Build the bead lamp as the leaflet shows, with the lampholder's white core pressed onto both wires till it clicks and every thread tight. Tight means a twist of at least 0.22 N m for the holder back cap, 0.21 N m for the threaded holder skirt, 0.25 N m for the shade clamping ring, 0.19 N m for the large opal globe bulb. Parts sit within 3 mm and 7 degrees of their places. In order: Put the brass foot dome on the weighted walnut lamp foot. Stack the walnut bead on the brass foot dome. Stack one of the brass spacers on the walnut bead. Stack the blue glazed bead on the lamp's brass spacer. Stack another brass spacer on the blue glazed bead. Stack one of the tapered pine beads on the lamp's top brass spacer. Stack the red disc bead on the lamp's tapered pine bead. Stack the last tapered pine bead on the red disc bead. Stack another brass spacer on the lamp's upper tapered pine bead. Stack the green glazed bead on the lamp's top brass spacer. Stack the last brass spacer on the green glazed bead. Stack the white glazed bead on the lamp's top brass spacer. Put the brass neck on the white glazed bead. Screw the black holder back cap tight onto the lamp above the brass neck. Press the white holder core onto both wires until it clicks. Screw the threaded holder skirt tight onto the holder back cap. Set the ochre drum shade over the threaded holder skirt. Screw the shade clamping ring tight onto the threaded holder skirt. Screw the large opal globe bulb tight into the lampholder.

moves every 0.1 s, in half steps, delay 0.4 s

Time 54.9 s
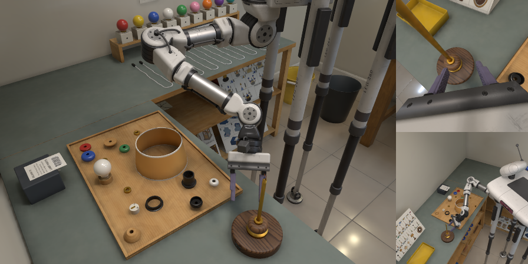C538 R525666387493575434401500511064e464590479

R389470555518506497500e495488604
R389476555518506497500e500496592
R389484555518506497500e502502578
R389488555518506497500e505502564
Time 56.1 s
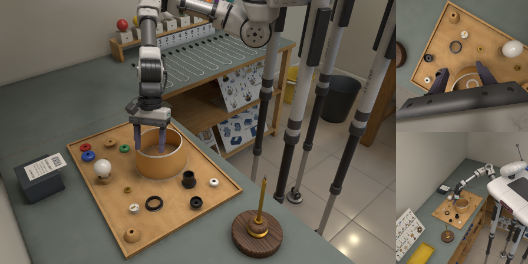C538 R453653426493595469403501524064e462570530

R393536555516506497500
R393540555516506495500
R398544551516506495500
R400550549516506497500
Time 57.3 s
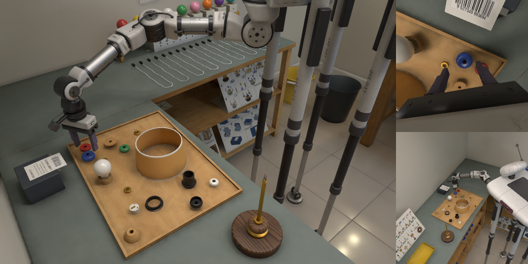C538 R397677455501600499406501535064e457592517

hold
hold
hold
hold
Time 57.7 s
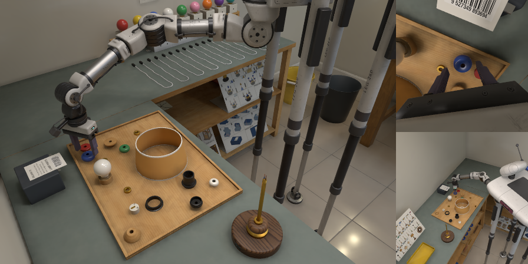C538 R396682455500600500406500535064e457595516

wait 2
R498514502
R496528502
R498532502
R500526500
R500520500
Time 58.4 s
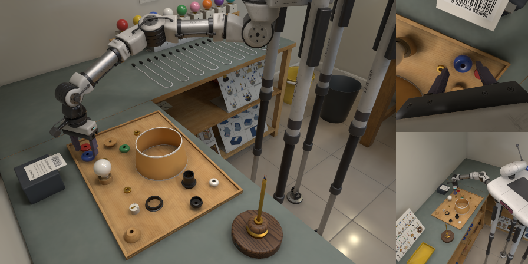C538 R396682455500600500406500535064e457595516

R500514500
hold
R500502500
hold
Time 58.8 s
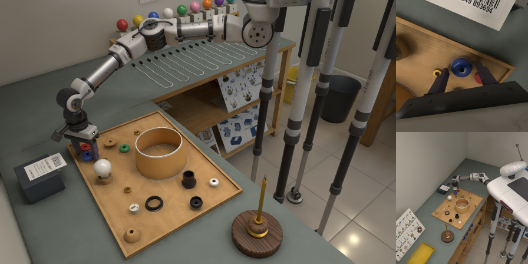C538 R396688456500600500406500535064e457599514

hold
R500500500500500500480
hold
hold
hold
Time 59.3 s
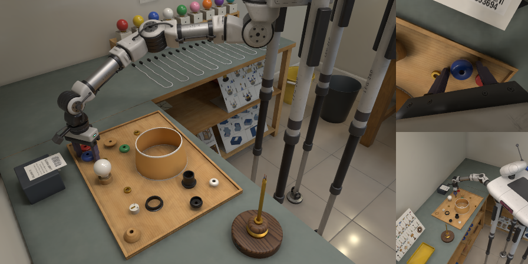C538 R396689456500600500406500535064e457600514

hold
hold
R500488500500500500493
R500466500500500500504
R514440493
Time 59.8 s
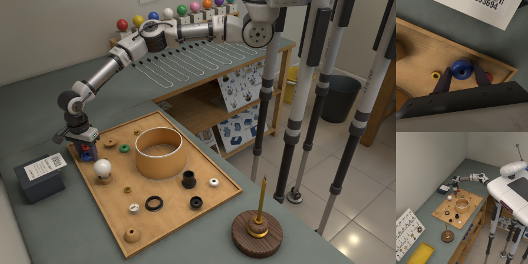C538 R396689456500600500406500535049e457600514

R541424482500498500500
R568420469500496500500
R588428458500494498500
R600438453502494498500
R606442451500494498500
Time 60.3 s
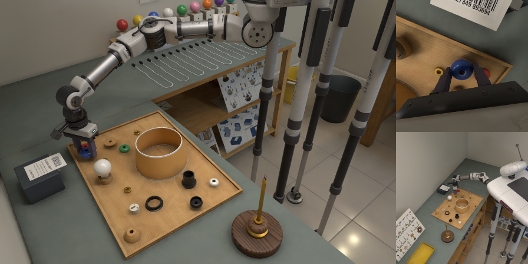C538 R398681454500600500406500535049e457592518

R606444451500494498500
R606446453500494498500
R608448449500494498500
R608450449500494500500
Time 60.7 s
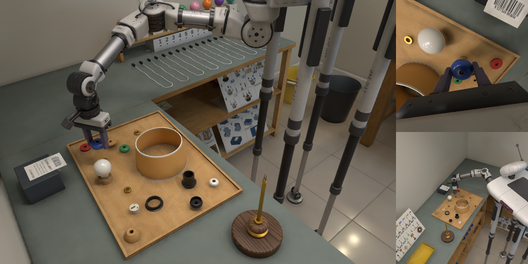C538 R414667447500600500405500531049e458582521

R608452449500494500500
R610454449500494498500e503484470
R610456449500496498500e502494466
R610458449500494498500e504488458
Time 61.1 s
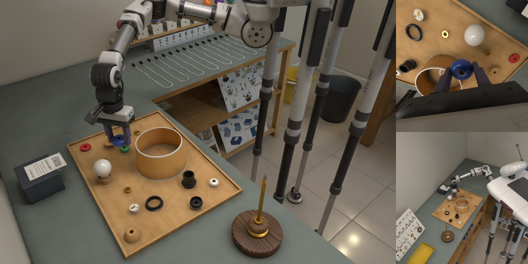C538 R436656437500600500404500527049e460571520

R610460449500494500500e500502450
R610462449500494500500e501506444
R610466449500494498500e507496434
R612468449500494498500e513488427
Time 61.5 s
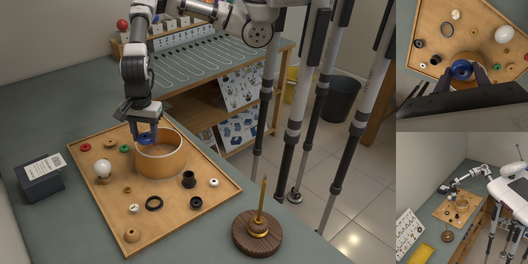C538 R462645424500600500403500523049e462565511

R615470447500494500500e512510420
R613474447500494500500e516514415
R613476445500494498500e526502411
R613476445500494498500
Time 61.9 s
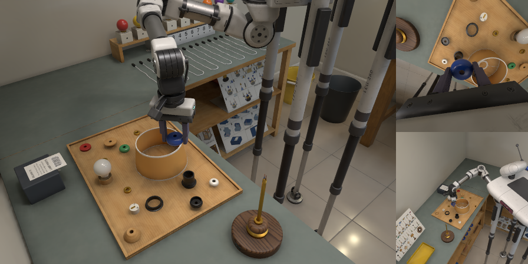C538 R486637413500600500402500518049e463565498

R613476443500494500500
R609478439498494500500
R595482438498494500500
R573488441
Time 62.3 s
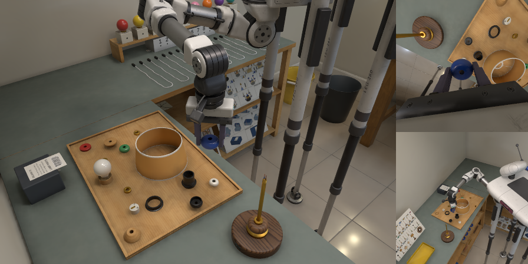C538 R507632403500600501401500515049e466566484

R546496452500498500500
R520502465
R503504476
R497502484
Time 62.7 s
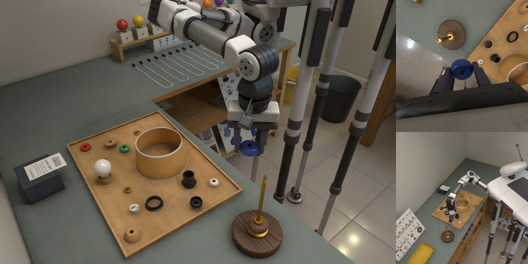C538 R529628391500600500401500510049e477564464

R498502490
hold
hold
hold
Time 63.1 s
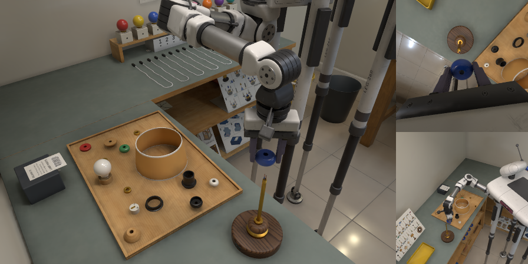C538 R535627383500600501400500509049e483565456

hold
R500498500
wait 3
R498502490
R499504482
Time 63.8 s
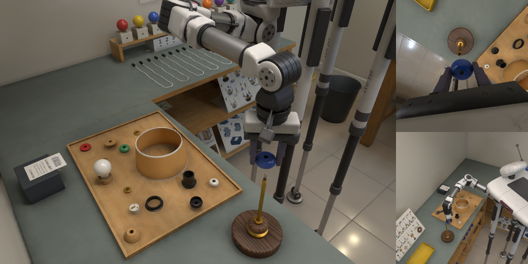C538 R535628381500600500400500509049e484565455

R499506476
R501508476
R499510482
R501514488
R500518494
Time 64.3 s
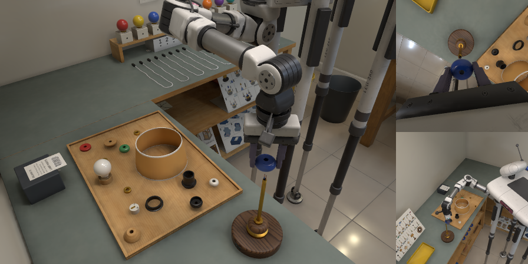C538 R535629378500600501400500509049e485566453

R500522498
R500522500
R500524500498500500500
R500534500490500500500
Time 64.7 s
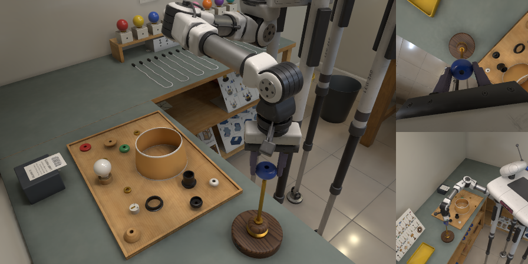C538 R535631375500600501400500509049e486568451

R498540500480500501500
R500538498470500503500
R500532498464500502500
R500528498462500502500
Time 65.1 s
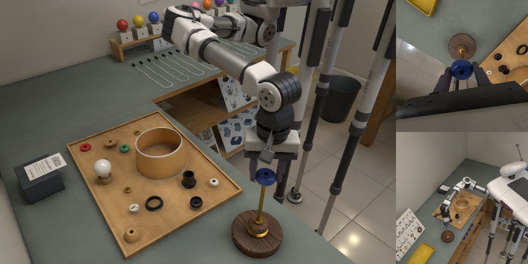C538 R535636375500600499400500509049e486570451

R500526498462500504500
R500526498462500504500
R500526498462500504500
R500526498462500502500
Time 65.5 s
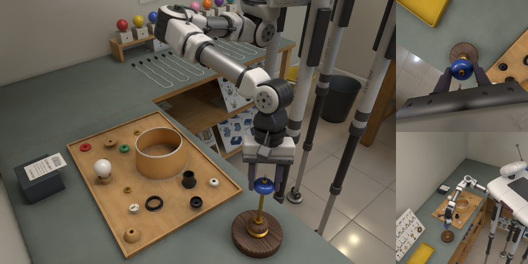C538 R535644375498597476400500509049e480571456

R500528498462500502500
R500538498464500502500
R500550500470500503500
R502564500482500501500
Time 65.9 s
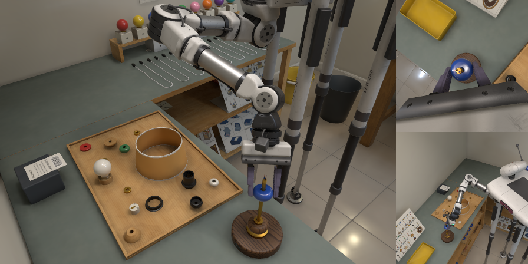C538 R535650374495584447400500509049e474574464

R502574500
R502566500e504550490
R502548500500500500500
R502530500
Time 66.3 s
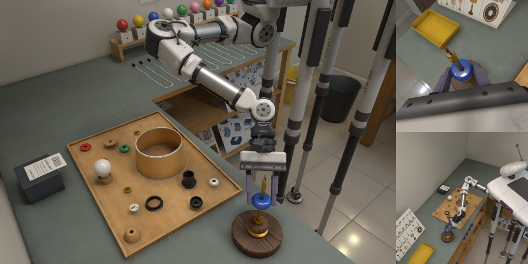C538 R535660374494571430400500509049e470588466

R502520500
hold
R502506502
hold
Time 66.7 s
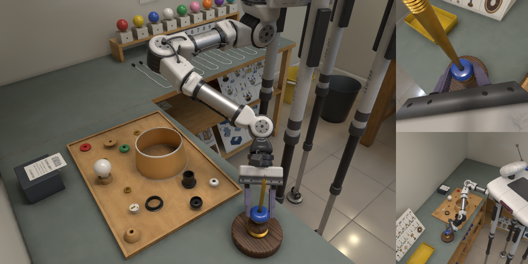C538 R535671374494570429400500509049e471596465

hold
R500500500500500500500
hold
hold
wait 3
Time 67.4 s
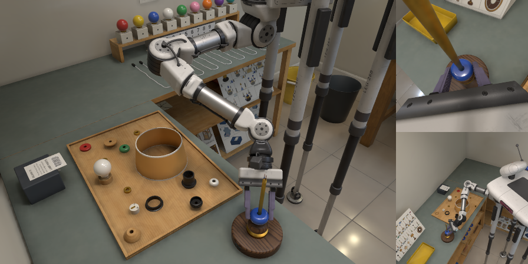C538 R535672374493570429400500509049e471597465

hold
hold
R500500500500500500510
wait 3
R500498506
R497490526502500498500
R486478545504500498500
R453466558510500500500
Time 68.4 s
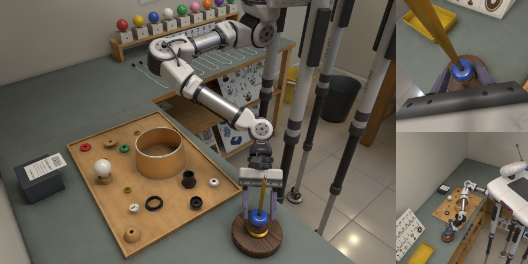C538 R535672374493570429400500509059e471597465

R421462560514500501500e466416581
R399462555516500499500e474400591
R394464549518500499500e484398591
R390466543518500499500
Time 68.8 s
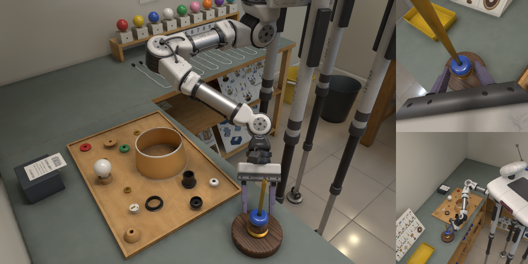C538 R533669380494572431400500509059e466592473

R386468541518500499500e494440592
R384470539518500497500e492474592
R386474541520500497500e490498586
R386478545520500499500e495502574
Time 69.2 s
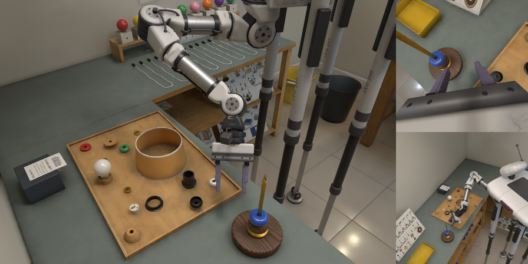C538 R512660392494579439400500509059e462572492

R388484549520500499500e499496562
R388492551520500499500
R387498555520500499500
R389506559520500499500
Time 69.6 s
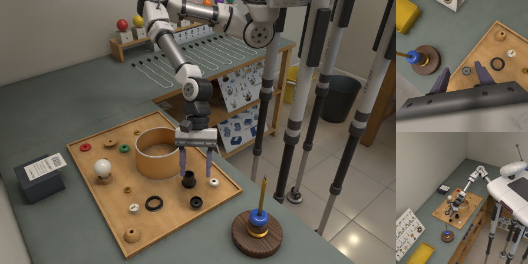C538 R487654400496587451400500509059e461569510

R391512563520500499500
R395520567520500499500
R399528569520500499500
R403534570520500499500
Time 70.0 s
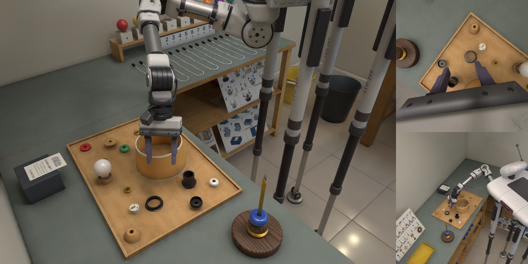C538 R463653412497593464400500509059e461569520

R403540572520500499500
R404544574520500499500
R409548572520500499500
R413556568520500501500
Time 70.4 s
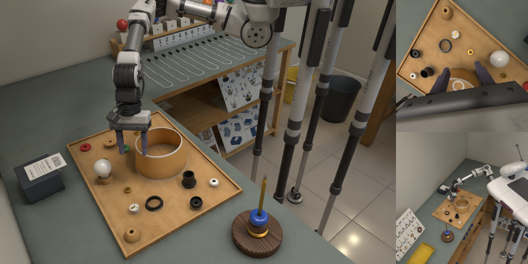C538 R442657426499597477400501509059e460574524

R421562560518500501500
R442560545512500501500
R465554526508500500500
R485542511
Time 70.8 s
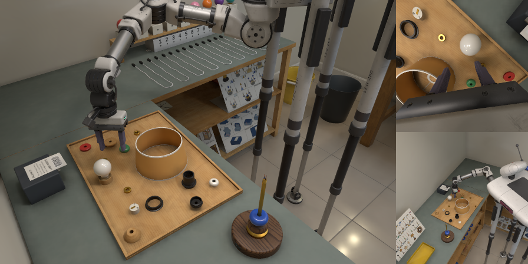C538 R422667442500600492400501509059e459581523

R496530502
R500518498
R500510498
hold
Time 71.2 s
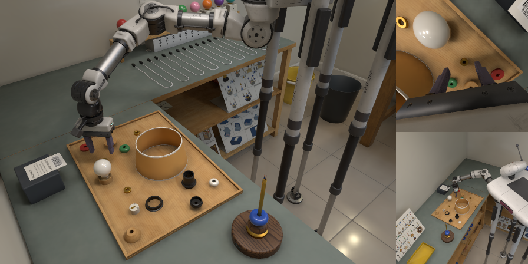C538 R411679450501600500400501509059e458588520

R500502500
hold
hold
hold
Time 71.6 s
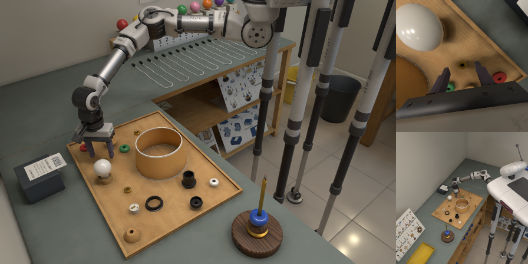C538 R411683450500600500400500509059e457590520

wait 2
R500518500500500500479
R500534500
R500536500
R500522500
R500510500
hold
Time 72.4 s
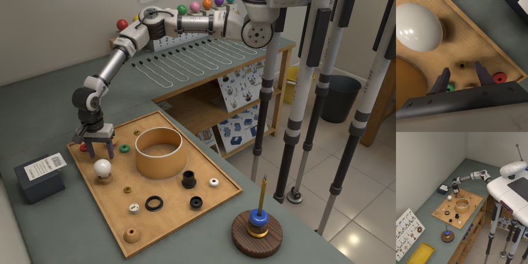C538 R411685450500600500400500509059e457592519

R500500500
hold
hold
R500500500
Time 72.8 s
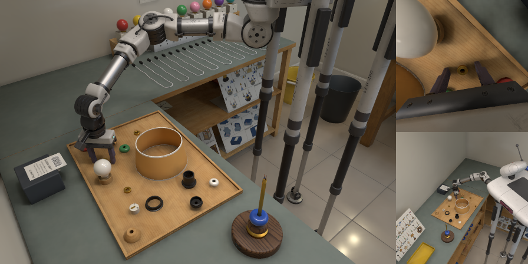C538 R411690450500600500400500509059e457594518

hold
hold
R500500500500500500482
hold
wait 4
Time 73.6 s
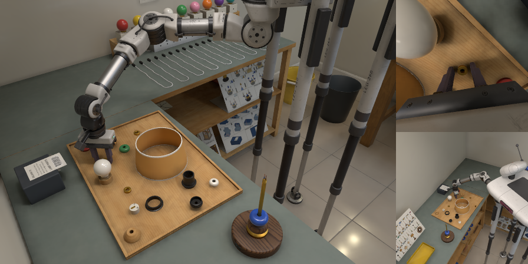C538 R411690450500600500400500509038e457594518

R500488500500500500495
R500466500
R512440491
R535422474
R558418457
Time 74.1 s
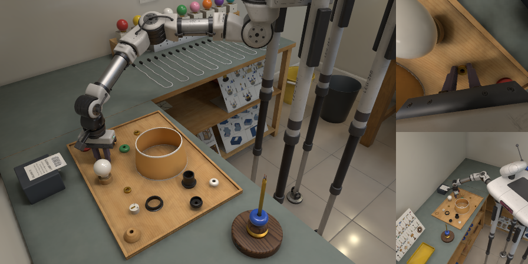C538 R411690450500600500400500509023e457594518

R577426444
R587434436
R591438432
R591440432
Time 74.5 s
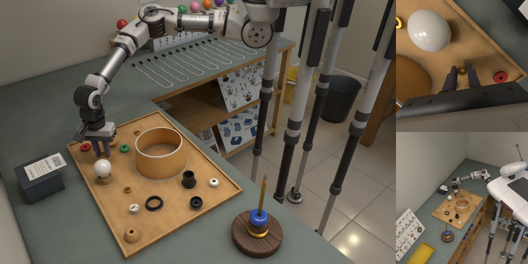C538 R416676447500600500400500509023e458583520

R593442432
R593444434
R597446434
R601448439e510478456
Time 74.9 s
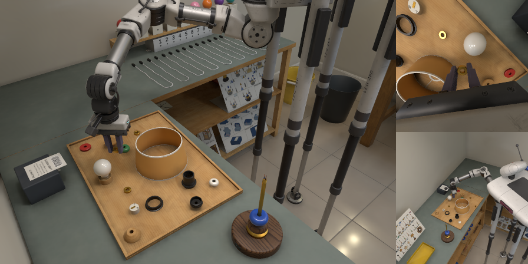C538 R434662433500600500400500509023e460573514

R603452443e508490454
R607456445e506498452
R609458445e504510450
R610460449e511502444
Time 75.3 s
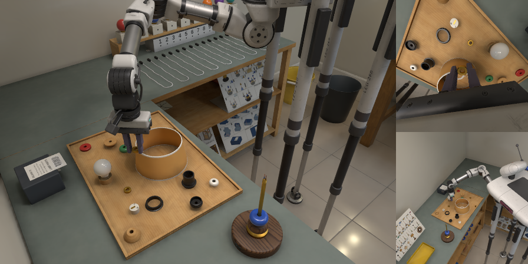C538 R454650419500600500400500509023e462566504

R612464453e517494439
R616466457e515506437
R618470459e519508433
R618474459
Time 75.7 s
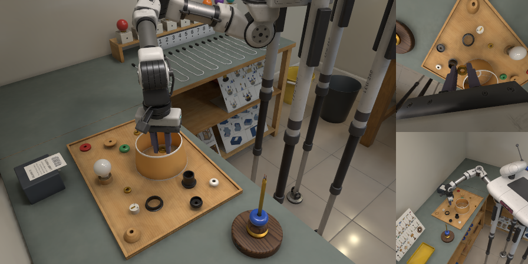C538 R474641408500600500400500509023e463566497

R618474459
R618476457
R618478455e546504418
R604482453e542524420
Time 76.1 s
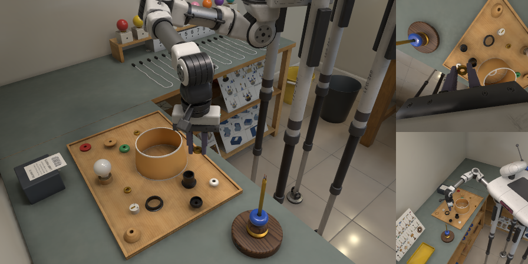C538 R501634398500600500400500509023e469566479

R580488452
R550494458
R522500467
R503504476
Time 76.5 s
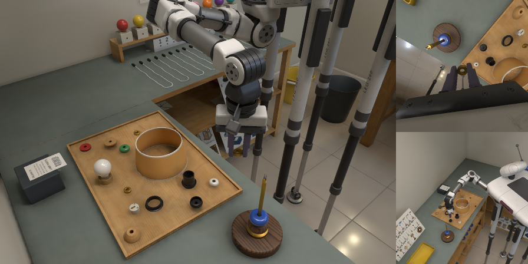C538 R527629389499600500400499509023e478566462

R499504484
R498502490
hold
hold
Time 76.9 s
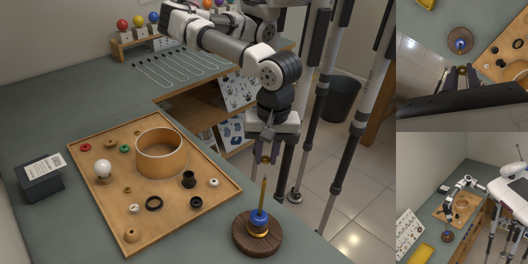C538 R536628380500600501400499509023e484568454

hold
hold
hold
hold
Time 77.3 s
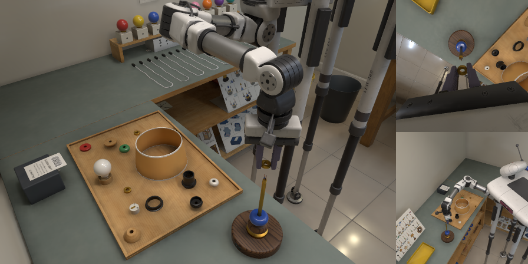C538 R535628379500600500400500509023e485568453

hold
R500502492
R501504486
R499506482500500498500
R499508482
R499510486
R500514492
R500518496
